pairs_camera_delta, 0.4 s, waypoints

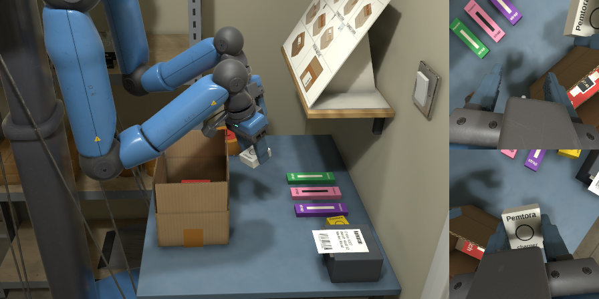R 73 8 1145, 27 72 64, 63 37 -68, 46. L 74 -62 1243, 28 91 29, -78 40 -48, 62. Base. Camera 834, 1 -85 -53

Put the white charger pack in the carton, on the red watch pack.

R: position x=-92 y=-35 z=+28 rotation rx=-3.9 ry=-17.4 rz=-13.5 grip=-9 | L: position x=+49 y=+24 z=+46 rotation rx=-1.2 ry=-11.5 rz=-7.6 | base forward=+0 left=+0 turn_left=+0.0
